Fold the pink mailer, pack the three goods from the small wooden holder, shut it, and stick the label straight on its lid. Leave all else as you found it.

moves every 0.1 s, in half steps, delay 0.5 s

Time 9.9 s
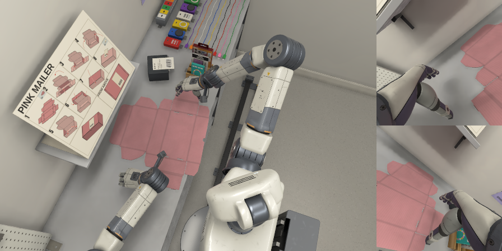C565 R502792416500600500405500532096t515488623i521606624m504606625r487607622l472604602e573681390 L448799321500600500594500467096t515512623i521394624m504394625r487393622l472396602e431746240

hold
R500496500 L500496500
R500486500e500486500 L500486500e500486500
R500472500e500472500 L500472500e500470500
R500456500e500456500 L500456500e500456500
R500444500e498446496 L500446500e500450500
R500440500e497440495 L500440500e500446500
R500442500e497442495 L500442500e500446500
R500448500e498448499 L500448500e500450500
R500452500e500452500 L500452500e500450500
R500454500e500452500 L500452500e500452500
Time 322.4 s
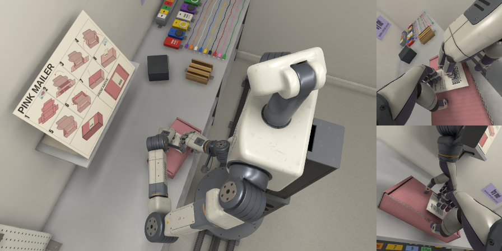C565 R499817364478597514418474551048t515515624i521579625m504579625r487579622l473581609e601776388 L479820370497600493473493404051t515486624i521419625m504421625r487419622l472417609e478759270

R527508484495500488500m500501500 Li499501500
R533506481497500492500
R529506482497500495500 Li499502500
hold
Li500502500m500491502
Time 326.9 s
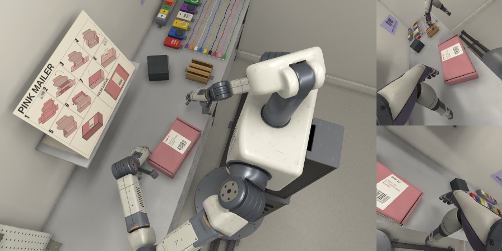C565 R512801408506600496415507552096t515488623i521606624m504606625r487607622l472604602e607763428 L454800338498600491473491404096t515512623i521395624m504394626r487393622l473399604e473741243

done
